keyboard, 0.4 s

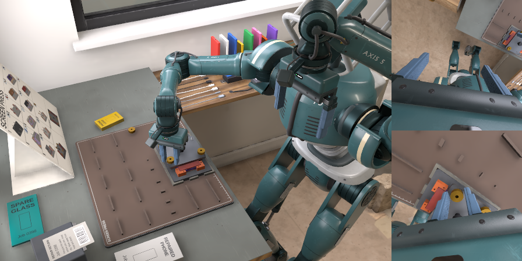R -96 872 916, 0 100 0, -95 0 31, 32. L 207 500 647, 0 100 0, -56 0 83, 110. Base. Camera 936, -1 64 77, 100 2 0

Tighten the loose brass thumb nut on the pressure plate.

R> e12 x11
